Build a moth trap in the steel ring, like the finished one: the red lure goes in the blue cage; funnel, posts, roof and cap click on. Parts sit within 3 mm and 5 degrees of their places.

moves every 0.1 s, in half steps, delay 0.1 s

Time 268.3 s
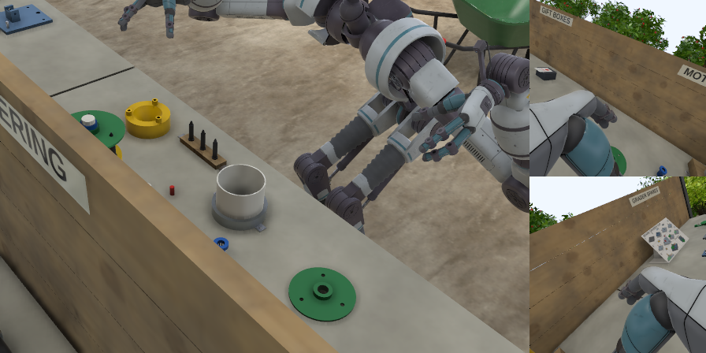C540 R431713666477551417403497525119t521486652i530630654m506630655e463754798 L606702543418558500504506600119t521513652i530370654m506370654e707773588

hold
Rt500498500i500503499m500501500
Rt500490496i500512494m500507496
Rt498481490i500520488m500516490
Rt500476484i500524483m500522484
Rt500480484i500520483m500520483
Rt501488488i500512487m500513488
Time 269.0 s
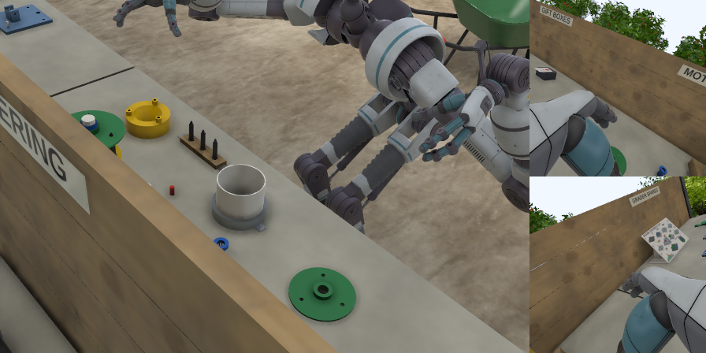C540 R431713666477551417403497525119t521464639i530652640m506649642e463754798 L606702543418558500504506600119t521513652i530370654m506370654e707773588

Rt498495494m500508493
Rt500498497
hold
Lt509495502i500496498m500499500
Lt546468501i502482492m500489498
Lt571431484i504471484m500472494
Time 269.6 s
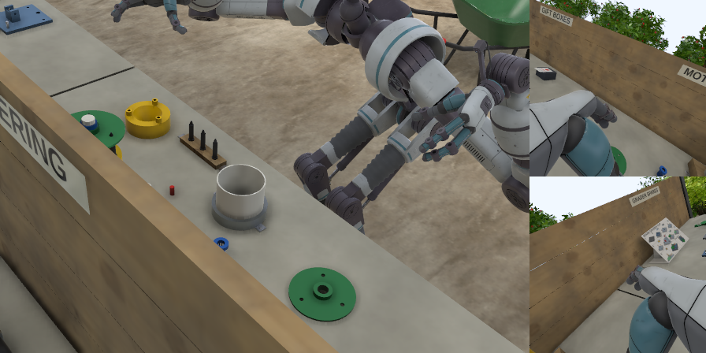C540 R431713666477551417403497525119t521456630i530660630m506660632e463754798 L606702543418558500504506600119t528510653i530368653m506369654e707773588

Lt561401459i506465476m500458485
Lt513395443i506469473m501456475
Lt478424455i504480481m501471479
Lm500486487
Li501496495m500495495
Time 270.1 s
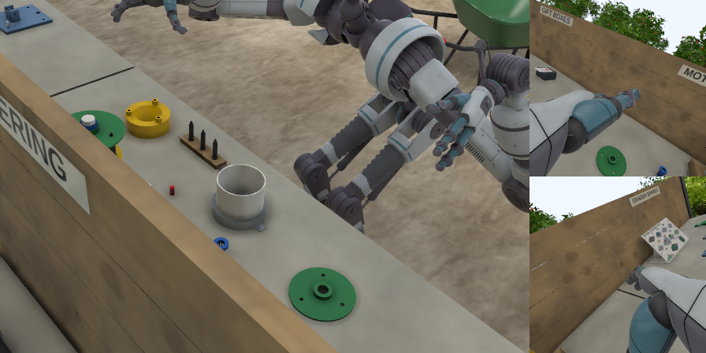C540 R431713666477551417403497525119t521456630i530660630m506660632e463754798 L606702543418558500504506600039t584379595i537326624m506313629e707773588

Ri500499500m500499500 Lt493496498
R502502501498492494500t501504503i500496504m500496504 L496506499494496508500
R505504503498478486500t501507507i500492507m500492507 L489516499487490520500t500500499
R506506507497470480500t500510510i500490510m500490510 L485522498481488528500t499500500i500497496
R505506509494468477500t500507507i500497502m500498501 L484522496477490529500
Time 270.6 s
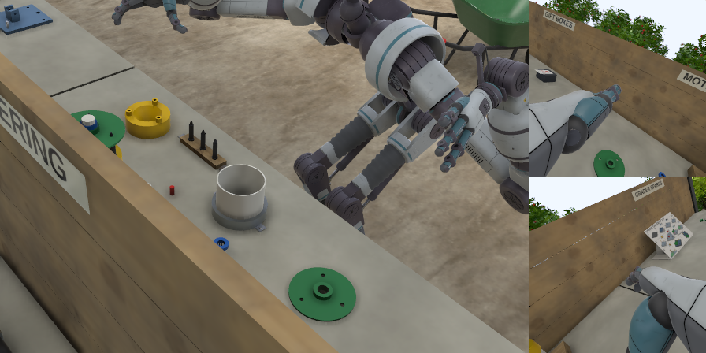C540 R432714666485551416402502519119t521459633i530656634m506656636e464754800 L605703542415553495501510599034t573372591i538326623m506310626e706778592

R505508509491468475500t500515508i500490505m500494502 L483524492475492530500t500500501
R504510507489468476500t500500501i500498502m500497502 L485524490473494528500
R505510509489470476500t500499500i500498503 L484524488470496527500
R507510509489472474500t500499500i500501500m500501500 L484522486468498526500
R504512507486472473500t500517507i500488504m500494501 L485524483468500526500t501500500
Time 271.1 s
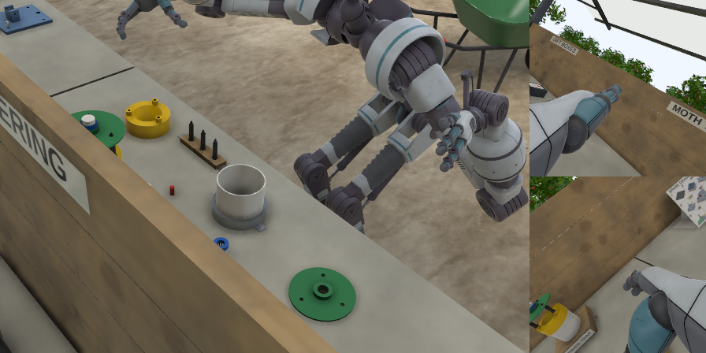C540 R436716668523544413404524487119t521468642i530648641m506648642e470756810 L600708539405524479488535593034t573372592i537326624m506310626e696806611

R504514505486474473500t500499499i500500501m500500501 L484524481467502524500
R504514507486476473500t500504501i500496502m500498501 L484524481467504522500
R506514507486476473500t500491495i500506498m500503500 L484522481466506518500
R505516505484478471500t500494497 L486520481467506515500t498499500e511508539
R505516503484480471500 L486518481466508513500e553474527
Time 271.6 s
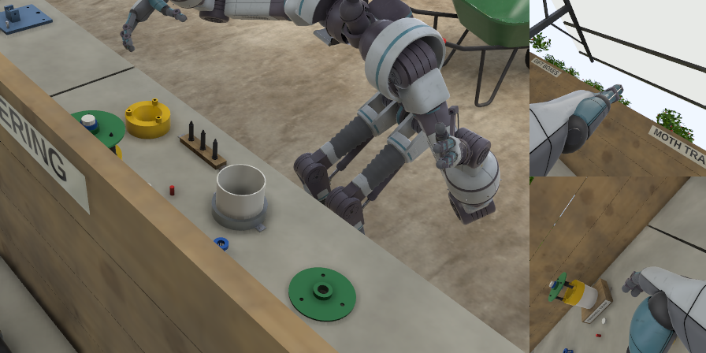C540 R438718670548527417416542465119t521474644i530643643m506647642e472762811 L596712535402502478483556581035t576373592i537326624m506310626e687819622

R505516503487482475500 L489518482470508510500e568454512
R505512503490486480500 L493516481477506508500t500500499e537472500
R504508501491490484500 L494512485485504504500t501500500e469520492
R502508501492492486500 L494510487484504502500t498499500e414558489
R502512501492492486500 L491510490482506503500e392566484
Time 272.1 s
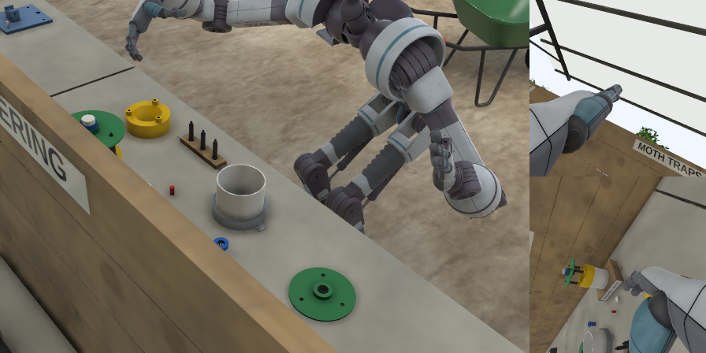C540 R441721671564504423433553448119t521468641i530647642m506648642e475772808 L593715531402489485482574565034t575373591i537326624m506310626e688819624

R504514501490490480500 L488512487476508503500e377560476
R507516502486488473500 L485514483469510500500t501500500e366552467
R507518502483488467500 L483516482464512498500t499500500e365538456
R506524500482488466500 L481516483463512496500e386520449
R509522502482490466500 L481514484463512494500t496499500e416502444
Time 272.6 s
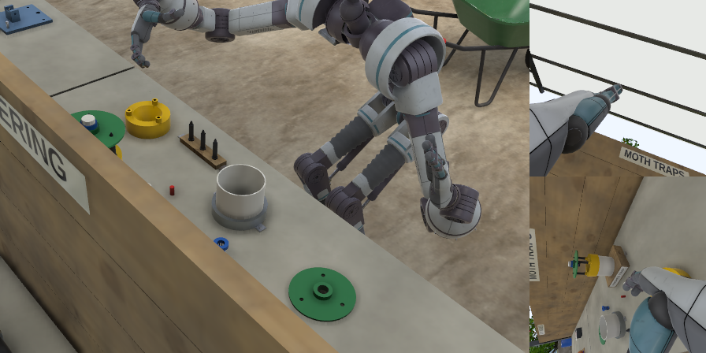C540 R442724672569481430452560436119t521468641i530648642m506648642e479783804 L589718528401486497486588545034t575373591i537326624m506310626e655831615

R511522501484490465500 L483514484464512489500t498499500
R511520501484492465500 L484514486463512487500
R508522500484494465500 L482514488465512485500t501500500
R508522498485496463500 L479514491468510482500
R508522498485496463500 L479512493469506477500t499500500
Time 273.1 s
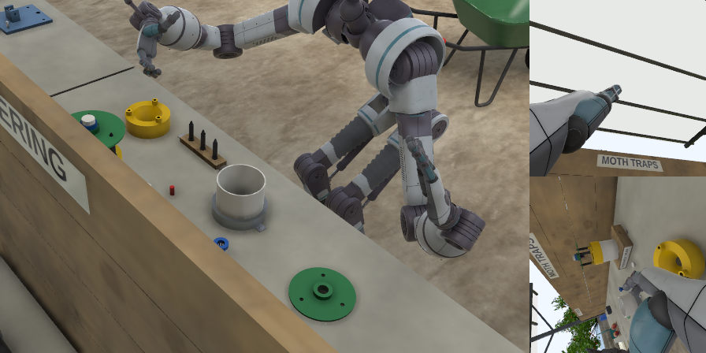C540 R444728672564453439473561425119t521468641i530648642m506648642e485794801 L585722526401495509497598517034t573372592i537326624m506310626e646828603

R510522497485496463500 L480512495468506476500
R510522497485498463500 L479512498468504474500
R508522498487500462500 L477512500472502473500
R510522497490502463500 L478510504473500470500e547460466
R510520497490502463500 L479510508475498470500e552458469
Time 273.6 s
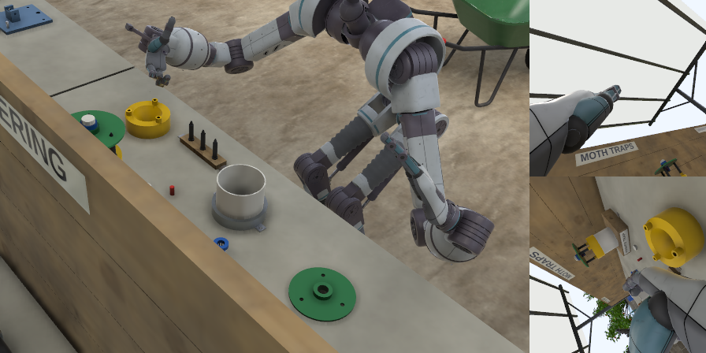C540 R445732672545427448495556418119t521468641i530648642m506648642e496807798 L579727525402519511518598489033t572372592i537326624m506310626e651819591

R509520495491502461500 L478510510475494470500e551460473
R507520494493504460500 L476512511477492469500
R507518496493504460500 L477508513478490467500
R507518496494506462500 L478508512480488466500
R507518494496506462500 L479508514483486467500
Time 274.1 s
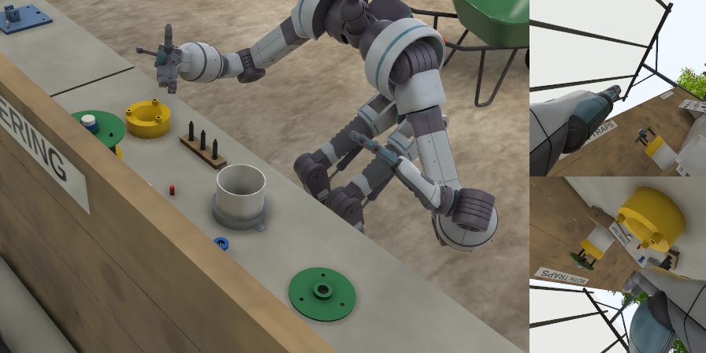C540 R446737671512412453513548413119t521468641i530648642m506648642e510817799 L573731527413549497548582470034t572372592i537326624m506310626e667806583

R507518494498506461500 L478510517485484469500
R505516495499506461500 L476510517485482469500
R505514495499506461500 L476510519488480470500
R505514495501506460500 L476510519490478470500
R504514493501508460500 L476512519490476470500
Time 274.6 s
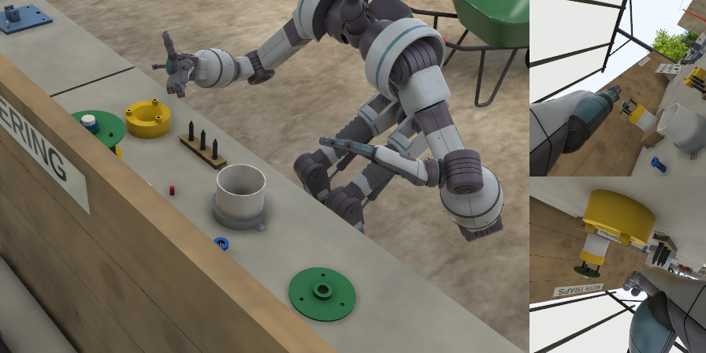C540 R446741669479413455523540411119t521468641i530648642m506648642e516818805 L568735530433570477574561470034t572372592i537326624m506310626e679794580

R502512493504508462500 L474510520490476472500
R502512493506506461500 L474510518493474473500
R502510493508506461500 L474512518496472476500
R502510493508506461500 L475512515506474486500
R502510493508506462500 L478514512520474497500
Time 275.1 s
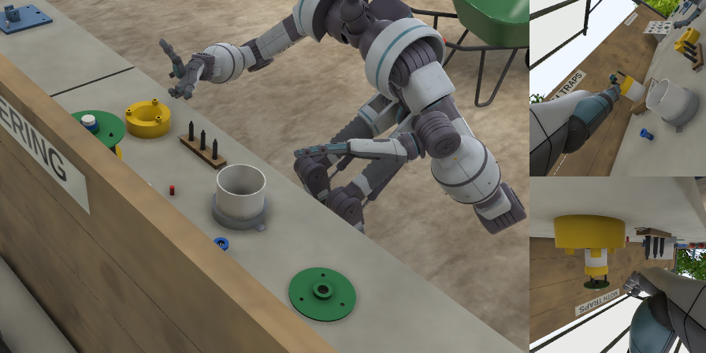C540 R445744668450426455530534411119t521468641i530648642m506648642e512809815 L563739533457581461590540485034t572372592i537326624m506310626e685782575

R502510491510504462500 L479514508528476503500
R500508492511504464500 L481514507529478507500
R499506496508502475500 L487508506518486505500
L494504502
L498500501501500502500
